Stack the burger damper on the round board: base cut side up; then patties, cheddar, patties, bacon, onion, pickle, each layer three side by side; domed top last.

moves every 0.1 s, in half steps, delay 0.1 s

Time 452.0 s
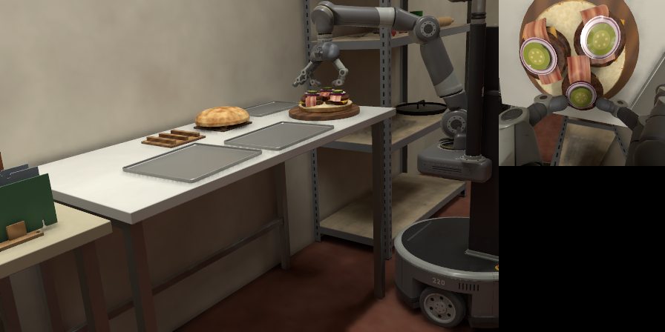C517 R572581778500600500414500551046t500465658i530625657m500534660r470625657e668534775

R496456484503500506500t500495507
R493444473507500511500
R494446471507500511500t500498502
R492460477504500509500
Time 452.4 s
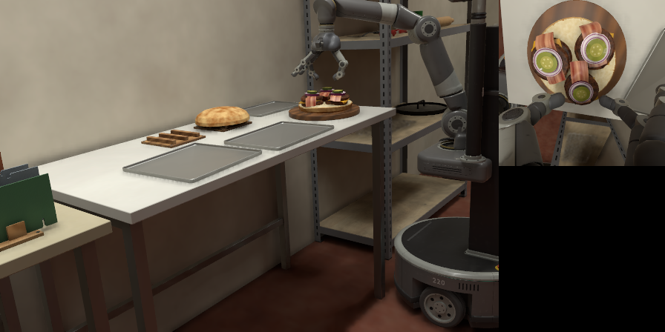C517 R571570774494600503414493551059t500458666i530625657m500541669r470625657e668534774

R496478486t500501499
R500492496502500501500t500501499
Rt500500499
Rt500499500
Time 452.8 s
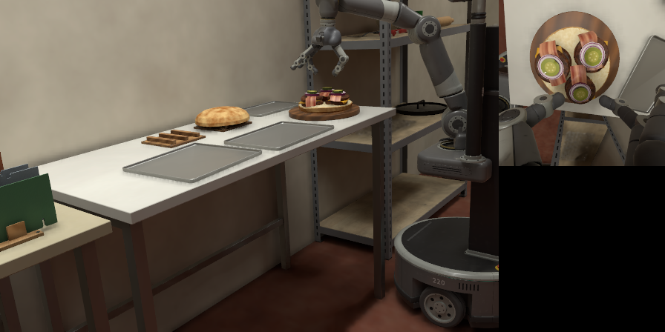C517 R570566771491600505415490551059t500458667i530625657m500541669r470625657e667534772

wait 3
R500494500e501494503
R500486500e501486503
R502478501e502478501
R500472500e503472499
